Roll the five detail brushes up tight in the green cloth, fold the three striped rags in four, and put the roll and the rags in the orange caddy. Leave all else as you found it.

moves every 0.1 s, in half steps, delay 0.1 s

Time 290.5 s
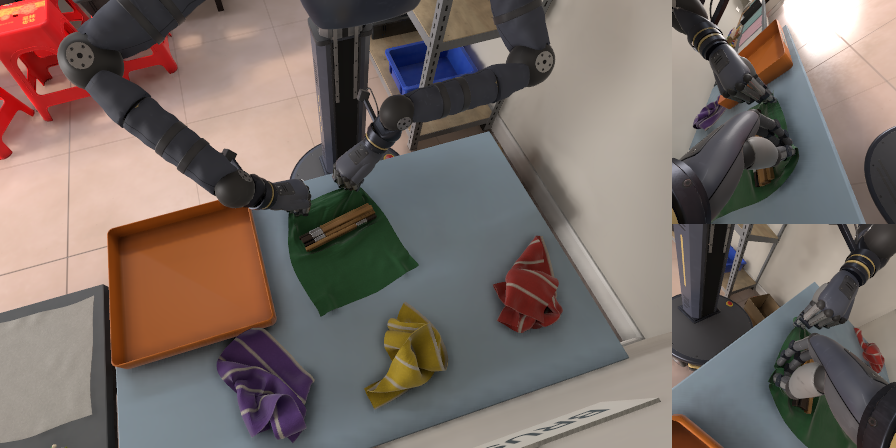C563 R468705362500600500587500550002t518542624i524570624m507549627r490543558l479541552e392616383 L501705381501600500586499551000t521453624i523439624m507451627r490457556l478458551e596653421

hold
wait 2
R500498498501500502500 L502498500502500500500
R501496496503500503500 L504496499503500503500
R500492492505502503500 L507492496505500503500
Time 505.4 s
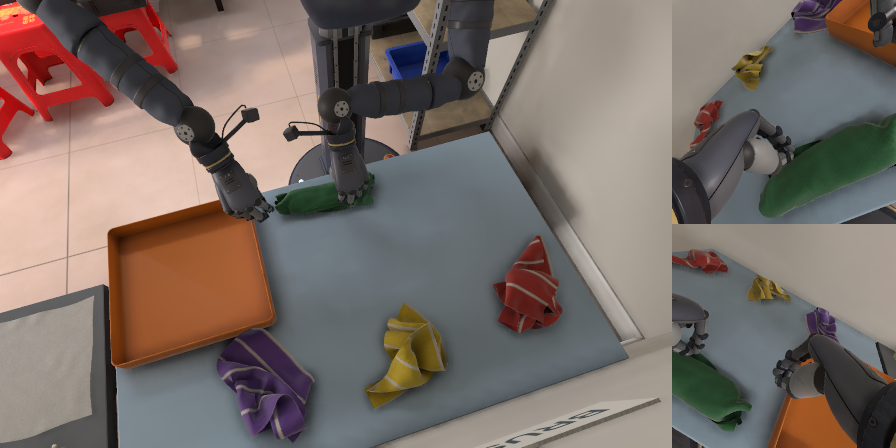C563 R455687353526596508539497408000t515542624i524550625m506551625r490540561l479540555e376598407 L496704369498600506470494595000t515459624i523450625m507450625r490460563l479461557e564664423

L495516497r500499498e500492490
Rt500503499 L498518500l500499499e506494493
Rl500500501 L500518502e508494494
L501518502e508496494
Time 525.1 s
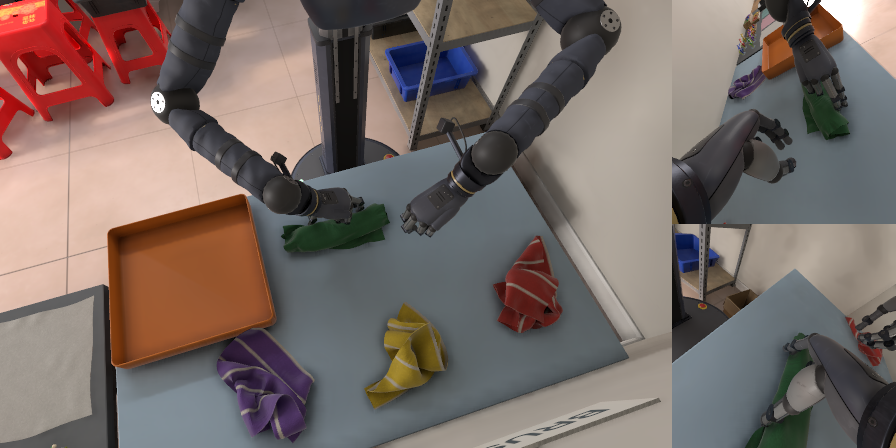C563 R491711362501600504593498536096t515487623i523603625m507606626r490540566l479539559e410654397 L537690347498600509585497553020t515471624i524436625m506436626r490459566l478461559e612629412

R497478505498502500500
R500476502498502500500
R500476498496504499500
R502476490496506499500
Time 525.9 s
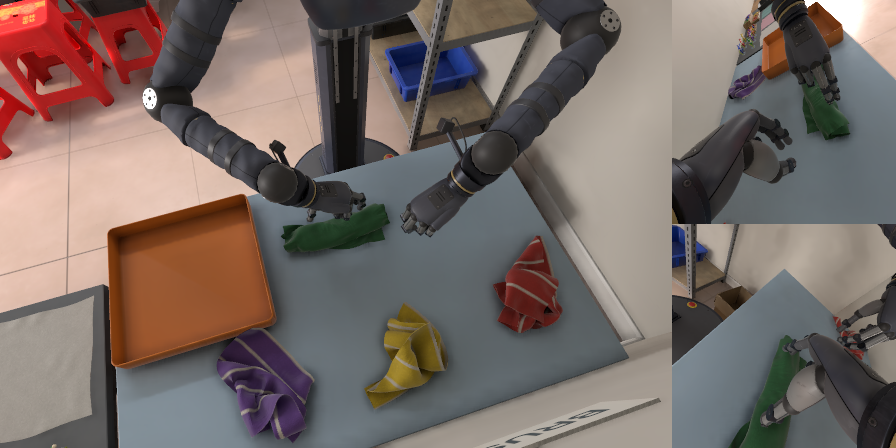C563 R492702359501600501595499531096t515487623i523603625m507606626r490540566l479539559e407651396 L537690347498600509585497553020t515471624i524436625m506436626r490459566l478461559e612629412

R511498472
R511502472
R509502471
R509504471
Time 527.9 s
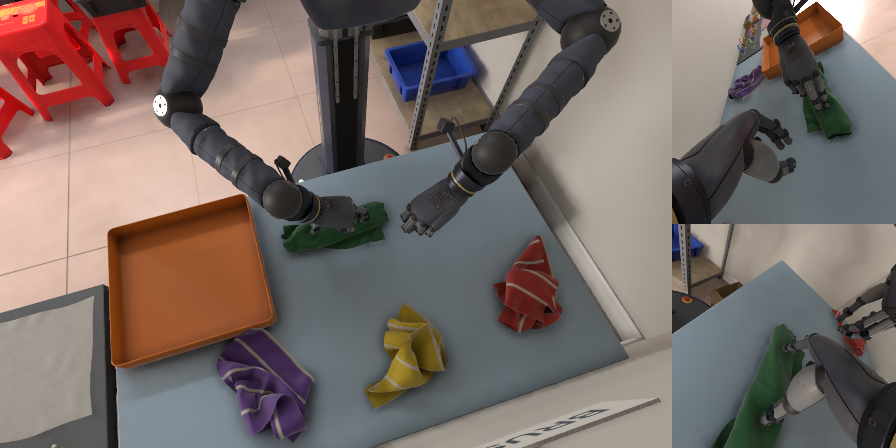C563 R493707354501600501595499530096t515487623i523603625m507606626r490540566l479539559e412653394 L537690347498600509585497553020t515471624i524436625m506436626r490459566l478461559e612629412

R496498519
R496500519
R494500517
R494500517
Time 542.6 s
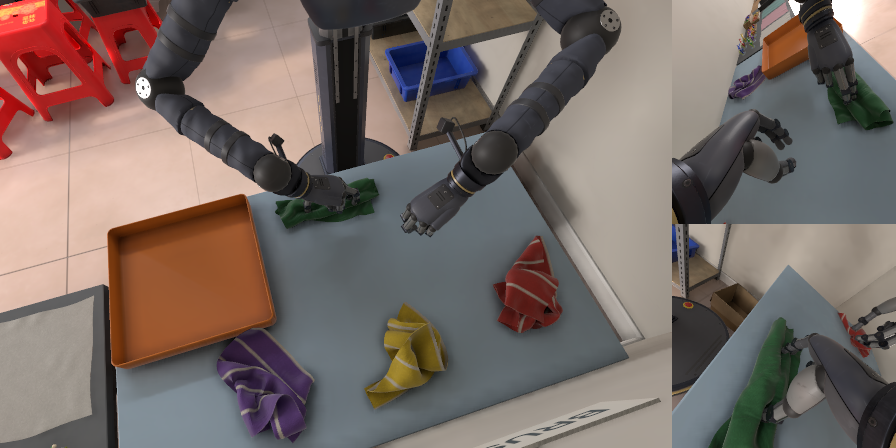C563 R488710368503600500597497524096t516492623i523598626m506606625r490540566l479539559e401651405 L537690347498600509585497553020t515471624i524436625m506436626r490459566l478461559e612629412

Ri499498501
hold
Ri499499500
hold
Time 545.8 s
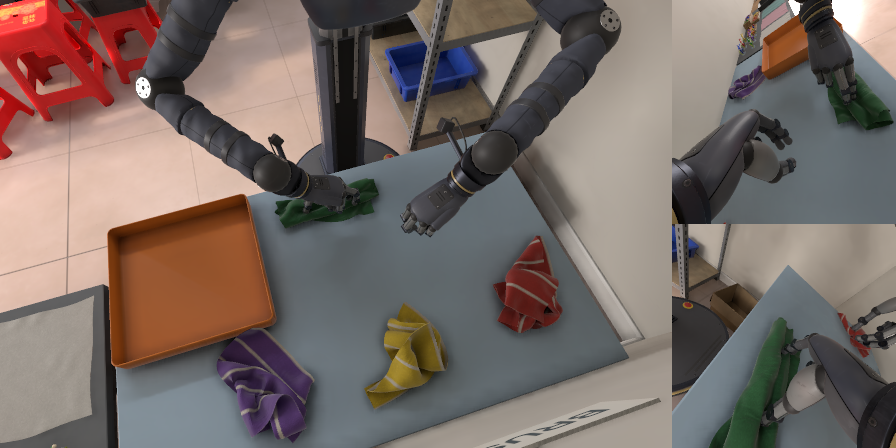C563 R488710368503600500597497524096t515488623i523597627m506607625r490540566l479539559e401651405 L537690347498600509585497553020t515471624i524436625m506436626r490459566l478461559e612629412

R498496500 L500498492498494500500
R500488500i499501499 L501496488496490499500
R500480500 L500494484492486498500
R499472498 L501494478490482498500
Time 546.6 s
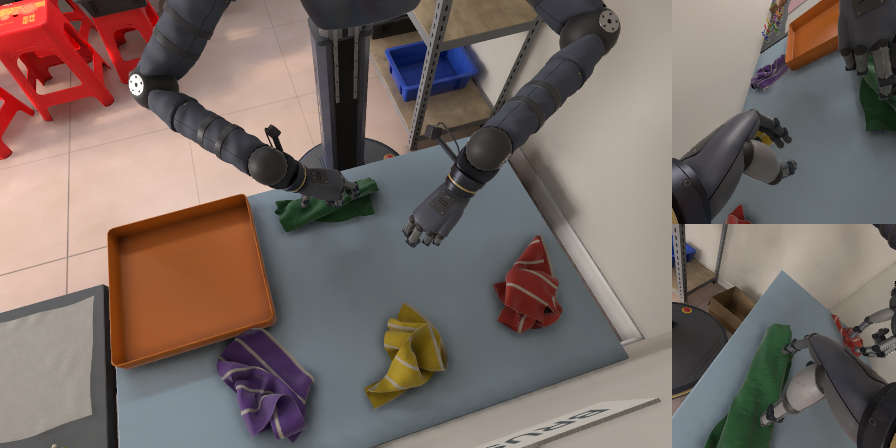C563 R488701367504600502598496522096t515488623i523597627m507607625r490540566l479539559e399649403 L537688338499600499571501570026t515474624i524433625m506433626r490459566l478461559e611629411

R491476477512518493500t500515501 L499496469488480499500
R490480471514522491500t500512500i501495499m499488500 L499500469490480500500
R487482466517524490500t500513500i500491499m500488500 L499500469489482502500
R485484466519524488500t500514500i500489500m500488500 L501500469489484502500e487508495
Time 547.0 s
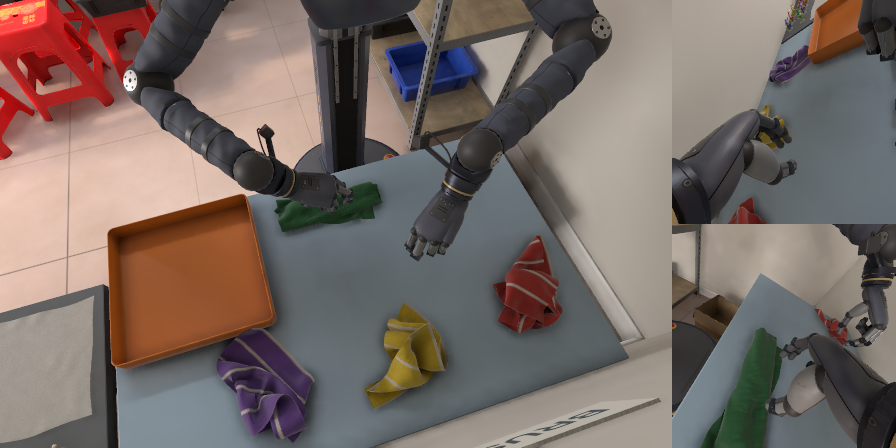C563 R486696362511599511599489506068t515506624i524587626m506591625r490540566l479539559e398647403 L537687331501600491560507580026t515474624i524433625m506433626r490459566l478461559e609631410

R485486466519526488500t500511500i500489500m500488500 L500500471489484502500
R486486464519528488500t500503500i500495500m500489500 L499500471489484502500
R485486466519526488500t500502500i500497500m500495500 L499502471490482500500
R487484466517526488500t500499500i500498500m500500499 L499502469490482500500
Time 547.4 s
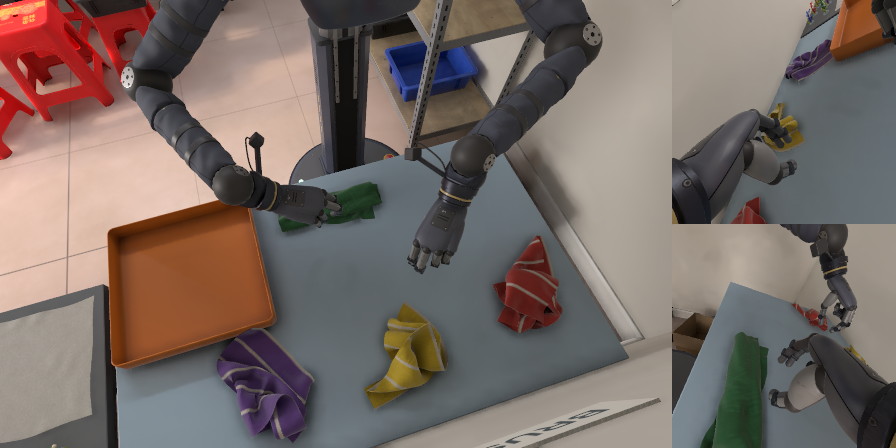C563 R483692354523595522597480484044t515517624i524575626m506577625r490540566l479539559e397646404 L537687324501599483549514586026t515474624i524433625m506433626r490459566l478461559e606634409

R487484466517526488500t500505499i500496499m500499499r500500499l500500499 L499500469489484502500
R485486466519526488500t500499500i500499500m500499500r499500500l500499500 L499500471489484502500
R485486466519528488500t500505500i500498500m500496500r500500499l500500499 L499500471489482502500
R487486466519528488500t500499500i500502500m500501500r500500501l500500501 L497502470489482502500
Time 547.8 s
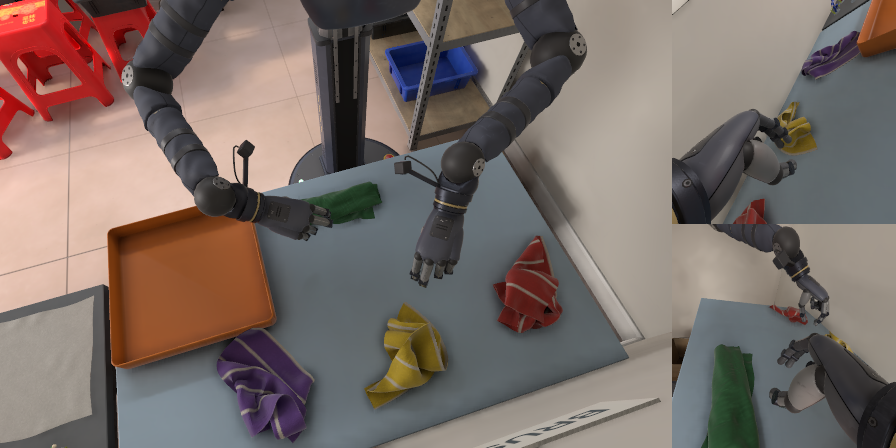C563 R481689347537588529589475463040t515519624i524573625m506576625r490540565l479539559e397647405 L537687317503597476538521590026t515474624i524433625m506433626r490459566l478461559e601638409

R487486468519526488500t500501500m500499500 L499500471490484500500
R487486466519526488500t500499500i500502500 L499500471490484500500
R487486466517526488500 L499500469489484502500
R487486468517526488500 L499500469489484502500
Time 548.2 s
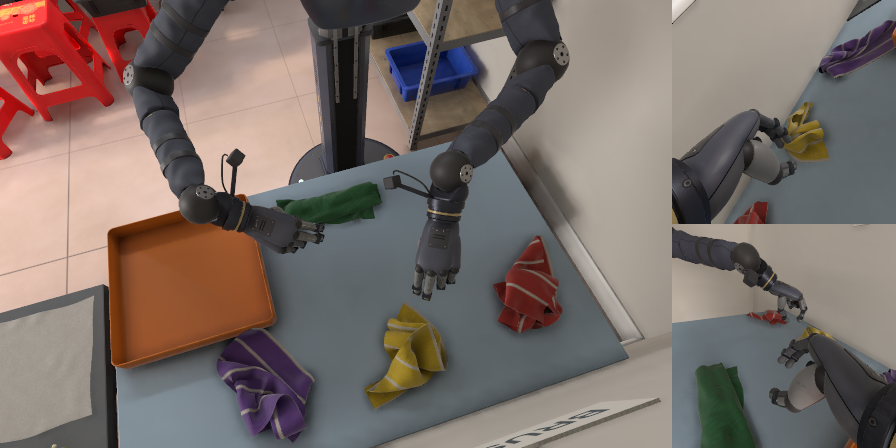C563 R478685340551580532577474442040t515519624i524574625m506574625r490540566l479539560e397647405 L536687310505595469526528592026t515474624i524433625m506433626r490459566l478461559e595642408

R485486468519526488500 L499502471489482502500
R485486468519528488500 L499502471489482502500
R487486468519528488500 L497500469489484502500
R487486468517526488500 L497500470490484500500e466502488
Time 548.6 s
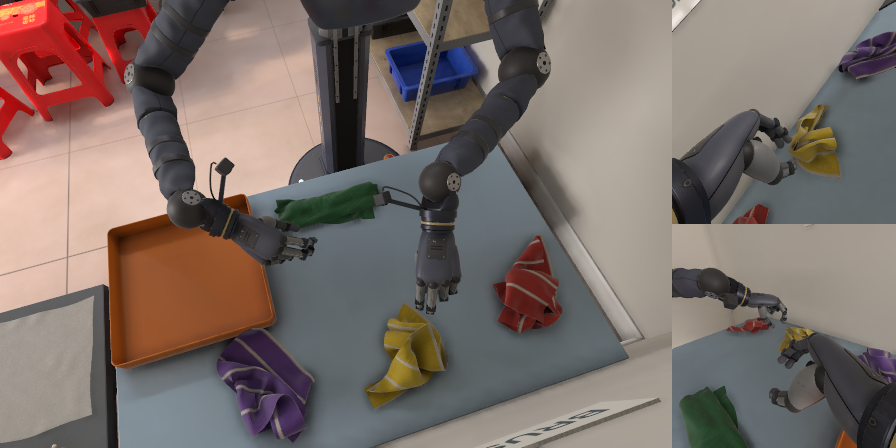C563 R475682333565570531561477424040t515519624i524574625m506574625r490540566l479539560e397648406 L536687303508593463513536592026t515474624i524433625m506433626r490459566l478461559e587645407

R488488471517524490500 L498502473492484500500
R489490475516522491500 L500500475492486500500
R490490479512518493500 L499500479492488500500
R493492484510514494500 L499500485494492501500
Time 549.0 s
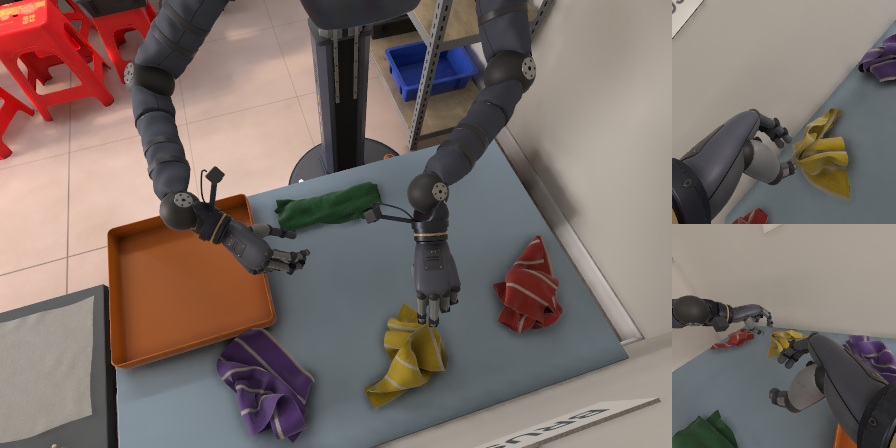C563 R473679326575561527545484412040t515519624i524574625m506574625r490540566l479539560e397648407 L536688297512590459503541591026t515474624i524433625m506433626r490459566l478461559e580645404

R496494489507510496500 L500500490496494501500
R499496494 L501500494
R499498498500502498500
hold
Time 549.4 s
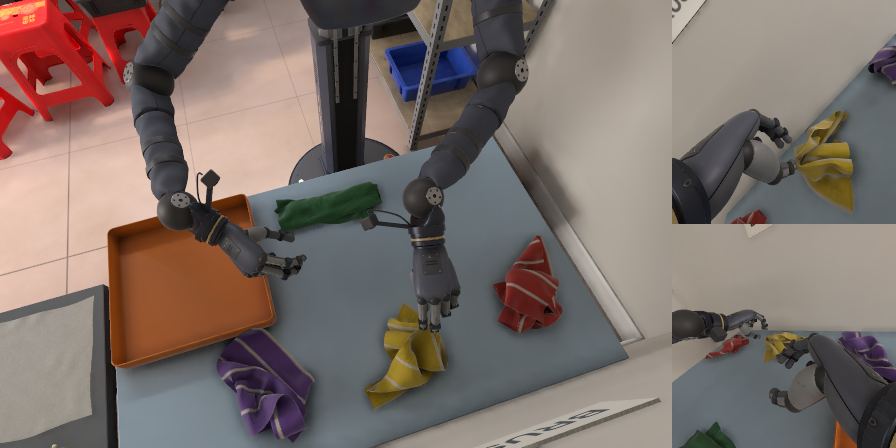C563 R472678324578557525539486409040t515519624i524574625m506574625r490540566l479539560e396648407 L536688295513589457499544590026t515474624i524433625m506433626r490459566l478461559e576646404

hold
L500502498
L501508494
L502516492
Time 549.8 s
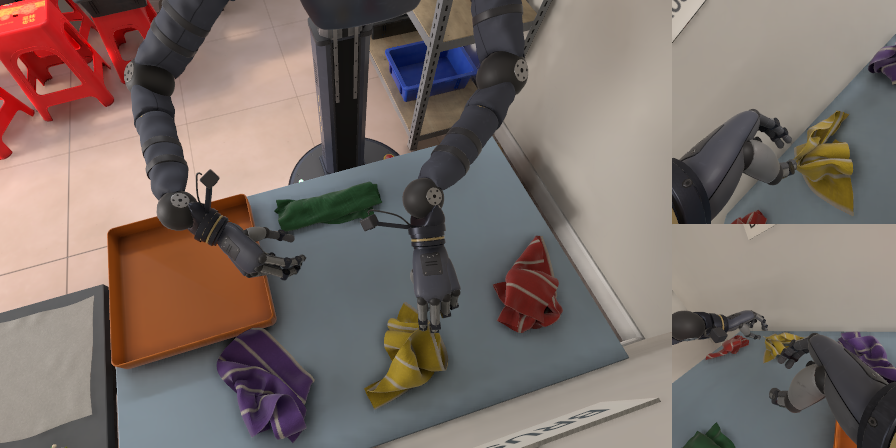C563 R472678324578557525539486409040t515519624i524574625m506574625r490540566l479539560e397648407 L536688294513589457500544590026t515474624i524433625m506433626r490459566l478461559e576645403

L504522491
L505528489500498500500e486490491
L505530487e483484486
L503524486e483484486
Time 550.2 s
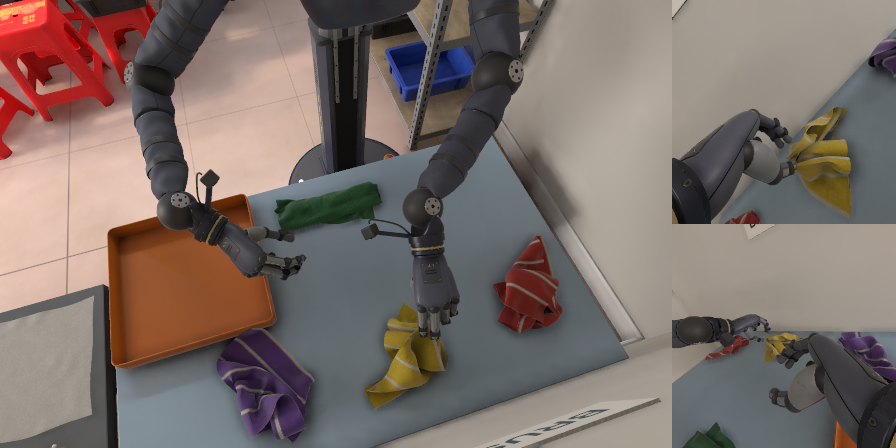C563 R472678324578557525539486409040t515519624i524574625m506574625r490540566l479539560e397648407 L536693292514589457499544590026t515474624i524433625m506433626r490459566l478461559e573645402

L505520489e484488488
L502514492e490492491
L501508496e495494495
L502502499e499496496
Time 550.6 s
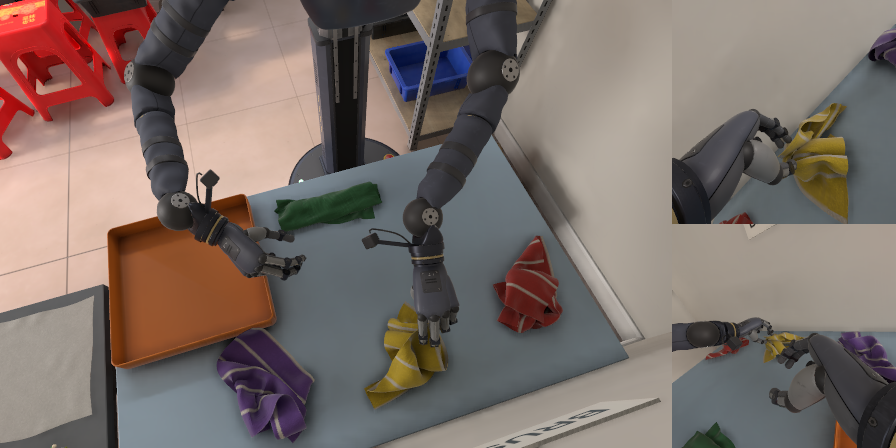C563 R472678324578557525539486409040t515519624i524574625m506574625r490540566l479539560e397648407 L537697290514589457499544590026t515474624i524433625m506433626r490459566l478461559e570642400

hold
hold
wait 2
Lt500494500i500505500m500505500
hold
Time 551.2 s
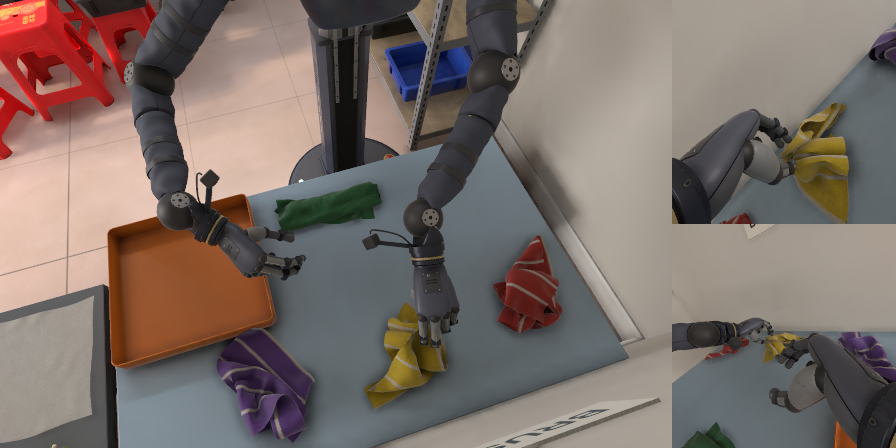C563 R472678324578557525539486409040t515519624i524574625m506574625r490540566l479539560e397648407 L537697290514589457499544590025t515474624i524433625m506433626r490459566l478461559e570641399

Li500505500m500506500
Lt500496500i500505500m500506500
Lt500496500i500505500m500506500
Lt500496500i500505500m500506500
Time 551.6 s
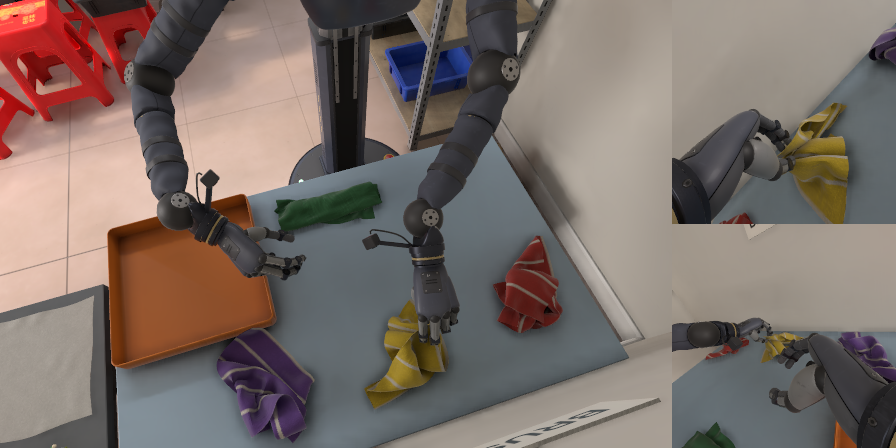C563 R472678324578557525539486409040t515519624i524574625m506574625r490540566l479539560e397648407 L537697290514589457499544590012t515467624i524440626m506441626r490459566l478461559e570641399

Lt500496500i500506500m500506500
Lt500496500i500506500m500506500
Lt500495500i500506500m500506500
Lt500495500i500506499m500506499
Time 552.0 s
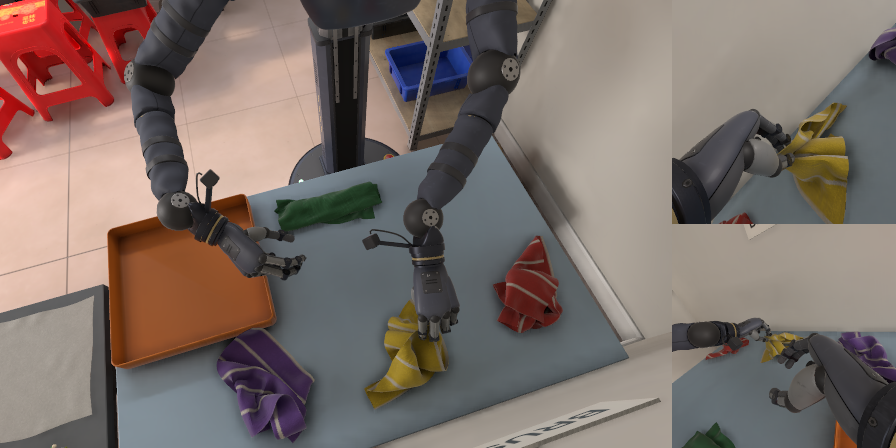C563 R472678324578557525539486409040t515519624i524574625m506574625r490540566l479539560e397648407 L537698290514589457499544590000t515462624i524446626m506448626r490459566l478461559e570641399

Lt500495500i500506499m500505499
Lt500493500
Lt500494498i499502499m500503498
Lt501488496i498505498m499506497r500500499l501500499
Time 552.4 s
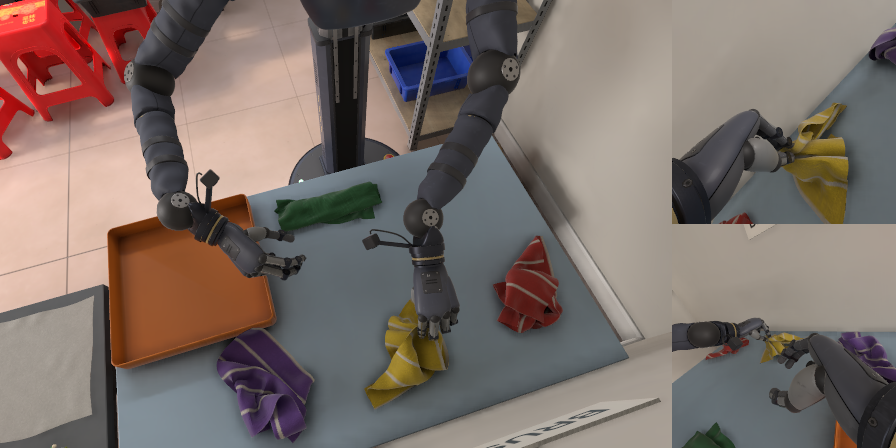C563 R472678324578557525539486409040t515519624i524574625m506574625r490540566l479539560e397648407 L537698290514589457499544590000t515461626i525450626m506450627r490459566l478461559e570641399

Lt501483493i497508497m499510495r500500497l501500497
Lt502481493i497509497m499510495
Lr500500497
Lr500500497l501500498
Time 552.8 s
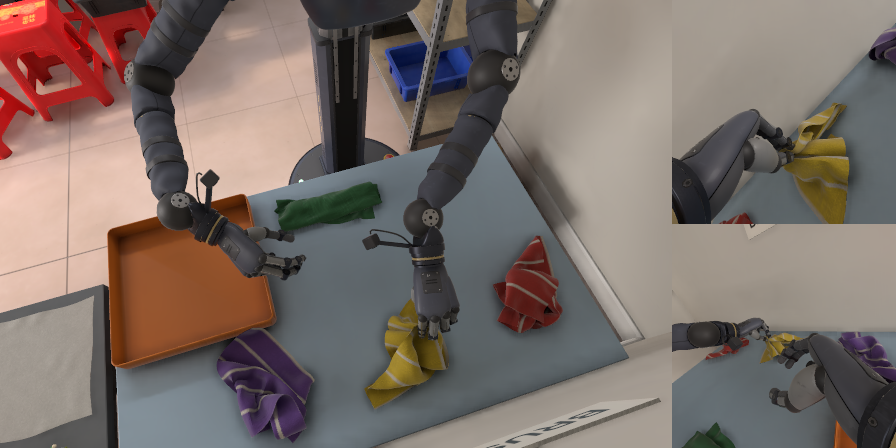C563 R472678324578557525539486409040t515519624i524574625m506574625r490540566l479539560e397648407 L537697290514589457499544590000t515461625i525450626m507451626r490460563l479461557e570641399

Ll501499498
Lr500500497l501499498
Lr500500497l500500498
Ll500500498
Lr500499497l500500498
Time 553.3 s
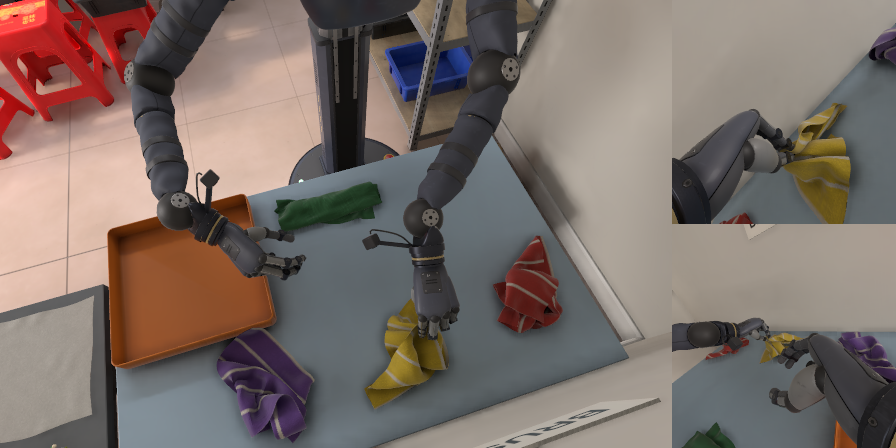C563 R472678324578557525539486409040t515519624i524574625m506574625r490540566l479539560e397648407 L537697290514589457499544590000t515461625i524451625m507451626r490460560l479460554e570641399

hold
Ll500499499
L500496500r499499499l500499499
L500492502
L500484502r499499499l500499499e516488493
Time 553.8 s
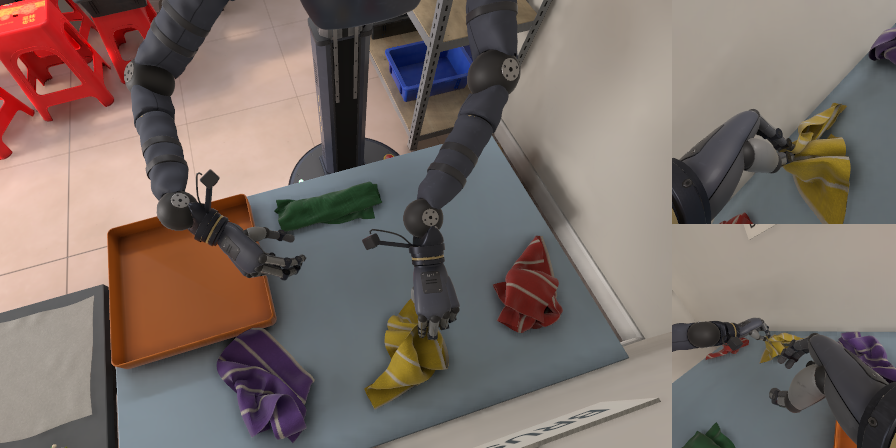C563 R472678324578557525539486409040t515519624i524574625m506574625r490540566l479539560e397648407 L537697290514589457499544590000t515461625i524451625m507451626r490459557l479459552e570641399

L499476504r500499499e523478489
L499464504e527476490
L496456507e528482494
L496446509e530484497
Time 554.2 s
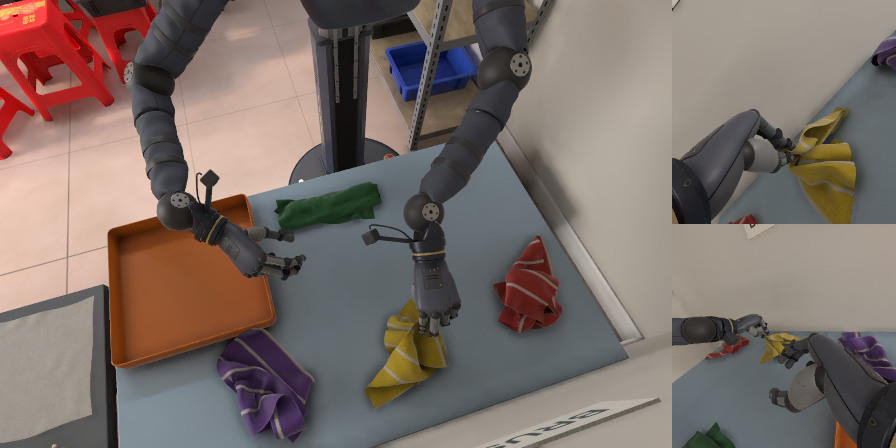C563 R472678324578557525539486409040t515519624i524574625m506574625r490540566l479539560e397648407 L537692290514589457499544590000t515461625i524451625m507451626r490458556l478458551e574638398

L493438511e530482497
L495432511e532478495
L496432516498500500500e533478497
L497430520
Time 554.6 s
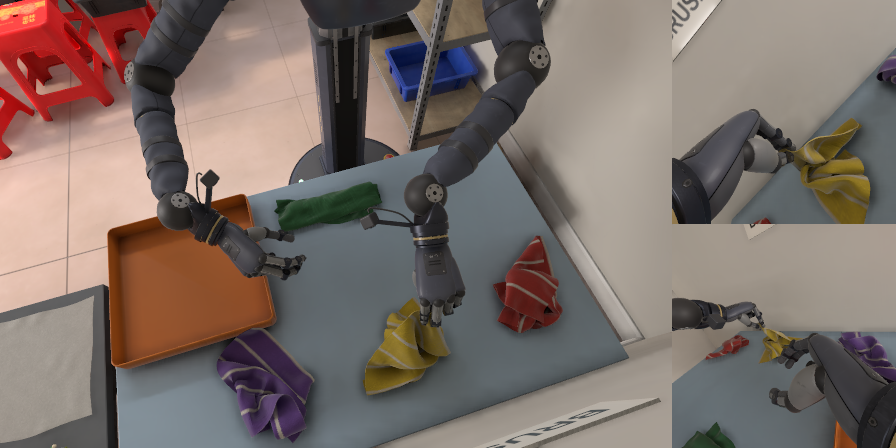C563 R472678324578557525539486409040t515519624i524574625m506574625r490540566l479539560e397648407 L536679293514589457499544590000t515461625i524451625m507451626r490457556l478458551e581634397

L497432522498500500500
L498432524496500499500
L498434528496500499500
L499434531497500497500e529478500
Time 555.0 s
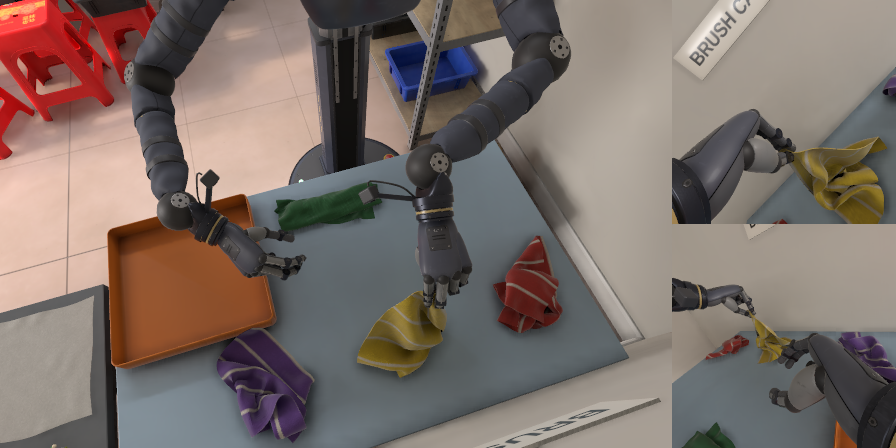C563 R472678324578557525539486409040t515519624i524574625m506574625r490540566l479539560e397648407 L535664297514588454499546589000t515461625i524451625m507451626r490457556l478458551e587630397

L499434533497500497500e527474500
L501434533496500499500e526478502
L499434533496500499500e522480501
L499436533496500499500e518480500
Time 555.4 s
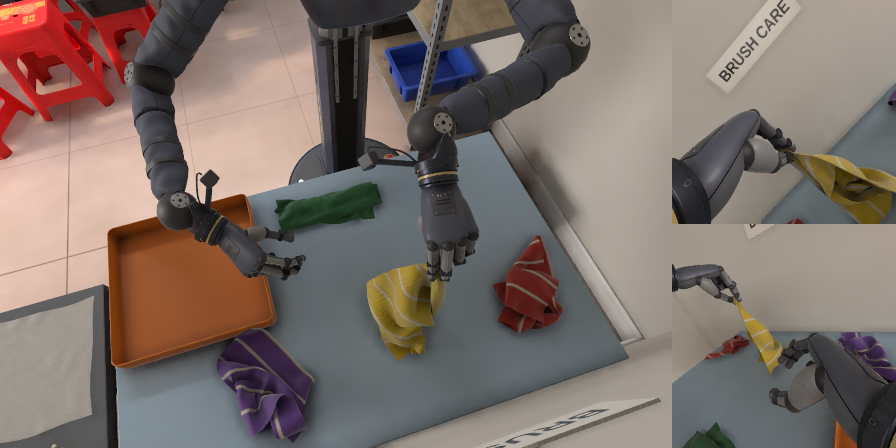C563 R472678324578557525539486409040t515519624i524574625m506574625r490540566l479539560e397648407 L535650304515586452500549587000t515461625i524451625m507451626r490457556l478458551e593625397

L499434533496500499500e516478500
L499436533497500497500e515474497
L499436533497500497500e513474497
L499438533496500499500e509474496
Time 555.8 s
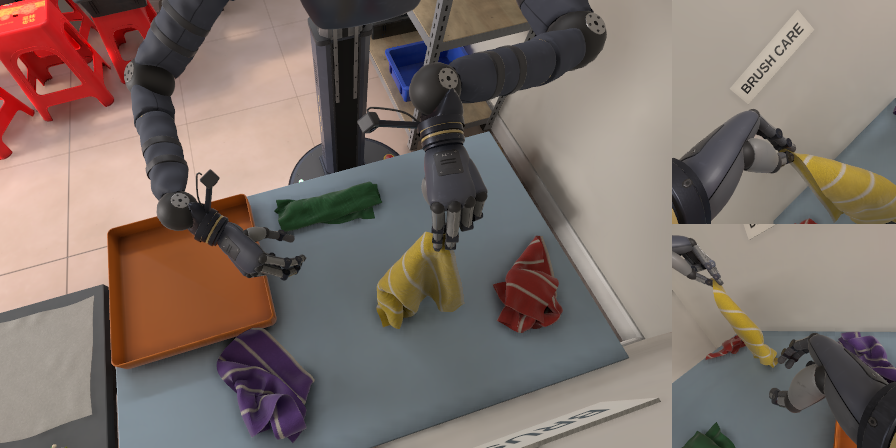C563 R472678324578557525539486409040t515519624i524574625m506574625r490540566l479539560e397648407 L535636311516584449501552586000t515461625i524451625m507451626r490457556l478458551e597621397

L500444529496500499500
L500452525496500499500
L499460520
L498468516498500500500
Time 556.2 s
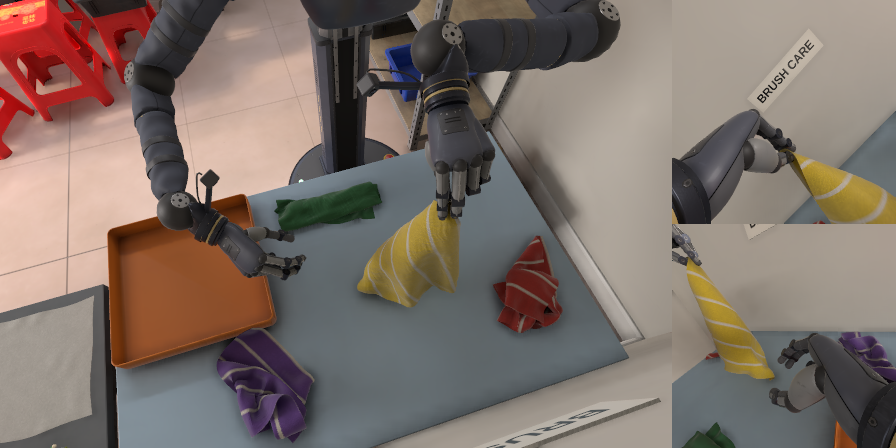C563 R472678324578557525539486409040t515519624i524574625m506574625r490540566l479539560e397648407 L535623317517583446501555584000t515461625i524451625m507451626r490457556l478458551e599616397

L499476512
L500484508
hold
L500498500
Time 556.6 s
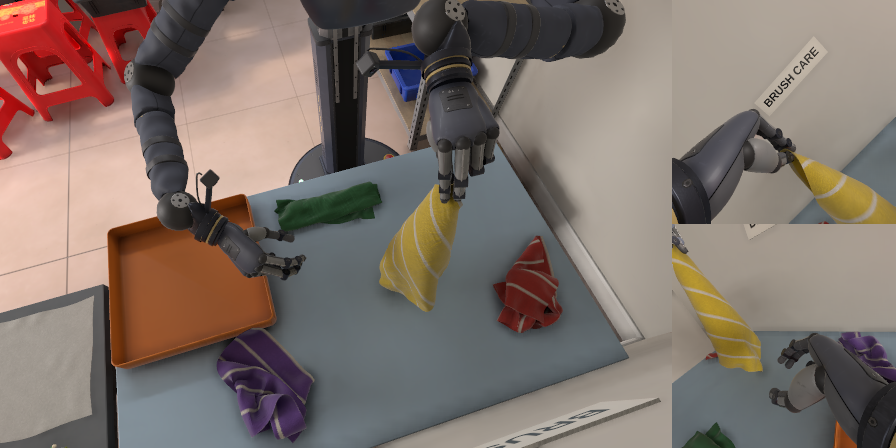C563 R472678324578557525539486409040t515519624i524574625m506574625r490540566l479539560e397648407 L535618320517582445501555583000t515461625i524451625m507451626r490457556l478458551e600614396

hold
hold
hold
hold
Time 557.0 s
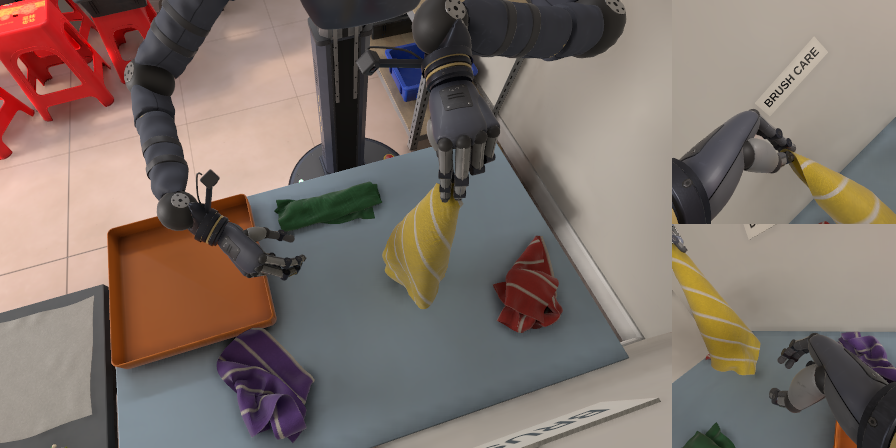C563 R472678324578557525539486409040t515519624i524574625m506574625r490540566l479539560e397648407 L535618320517582445501555583000t515461625i524451625m507451626r490457556l478458551e600614396

hold
hold
hold
hold
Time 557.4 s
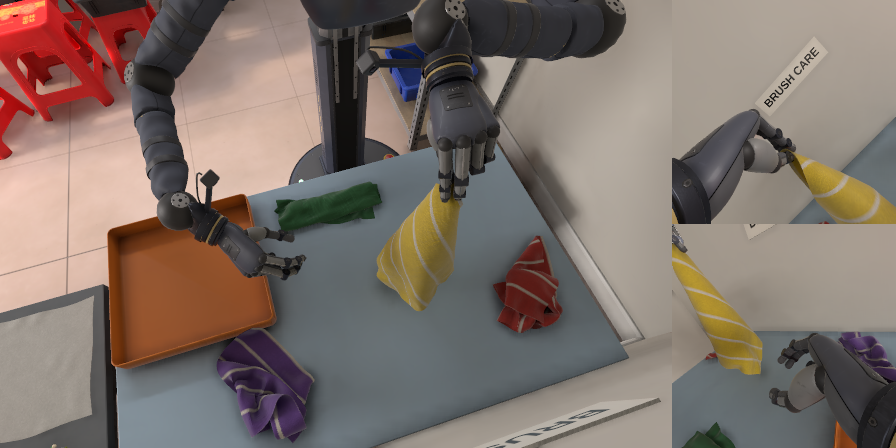C563 R472678324578557525539486409040t515519624i524574625m506574625r490540566l479539560e397648407 L535618320517582445501555583000t515461625i524451625m507451626r490457556l478458551e600614396

hold
hold
hold
hold
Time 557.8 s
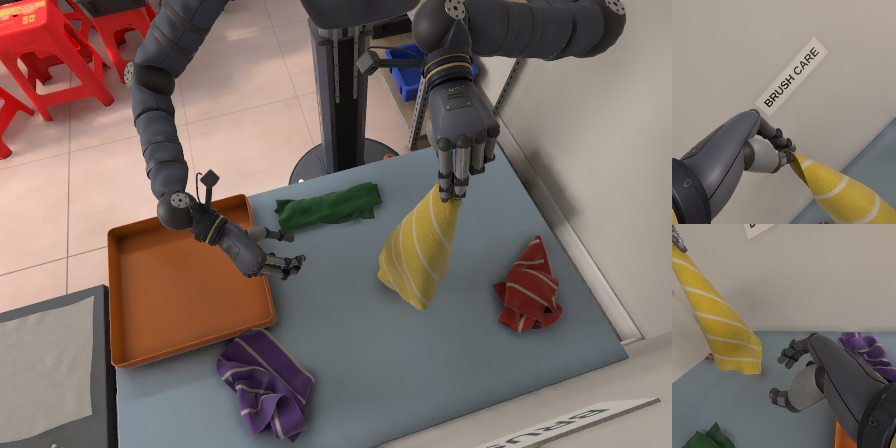C563 R472678324578557525539486409040t515519624i524574625m506574625r490540566l479539560e397648407 L535618320517582445501555583000t515461625i524451625m507451626r490457556l478458551e600614396

hold
hold
hold
hold
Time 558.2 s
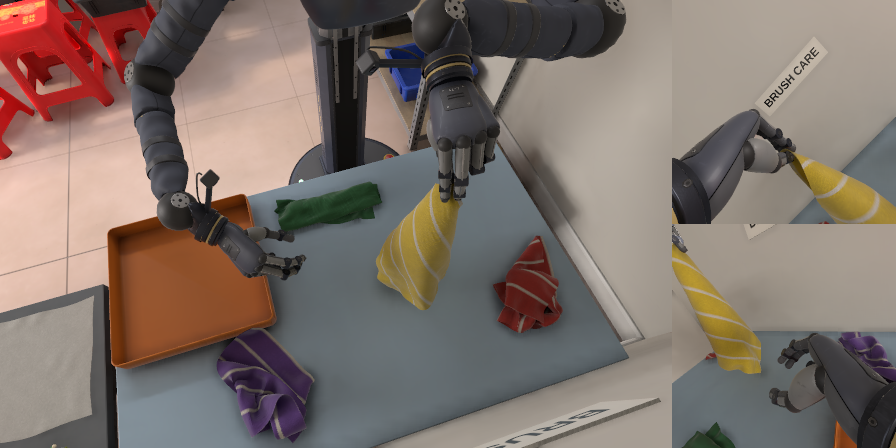C563 R472678324578557525539486409040t515519624i524574625m506574625r490540566l479539560e397648407 L535618320517582445501555583000t515461625i524451625m507451626r490457556l478458551e600614396

hold
hold
hold
hold
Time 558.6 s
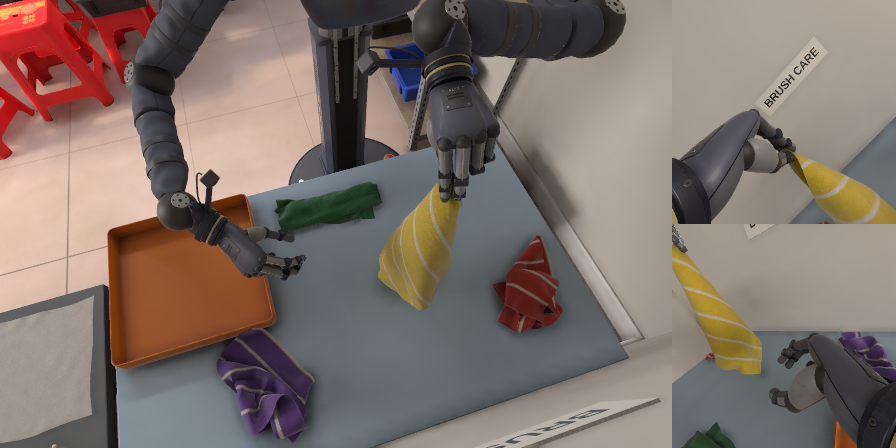C563 R472678324578557525539486409040t515519624i524574625m506574625r490540566l479539560e397648407 L535618320517582445501555583000t515461625i524451625m507451626r490457556l478458551e600614396

hold
hold
hold
hold
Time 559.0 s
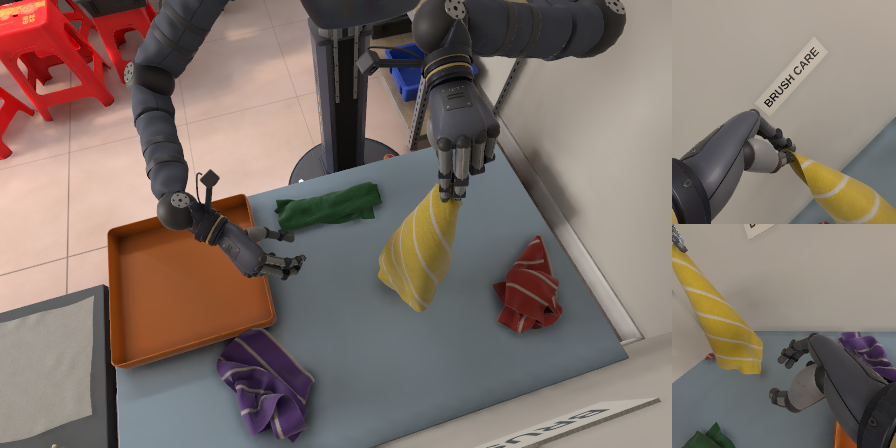C563 R472678324578557525539486409040t515519624i524574625m506574625r490540566l479539560e397648407 L535618320517582445501555583000t515461625i524451625m507451626r490457556l478458551e600614396

hold
hold
hold
hold
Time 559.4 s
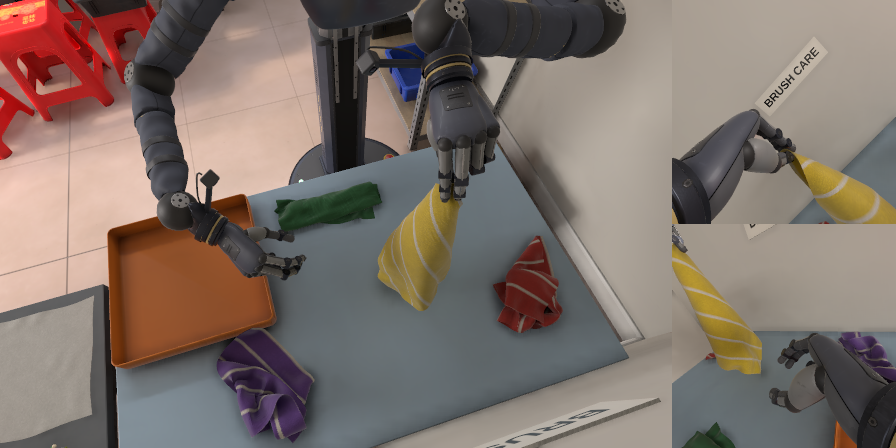C563 R472678324578557525539486409040t515519624i524574625m506574625r490540566l479539560e397648407 L535618320517582445501555583000t515461625i524451625m507451626r490457556l478458551e600614396

hold
hold
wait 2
L501498502500498498500
L503498503500496498500
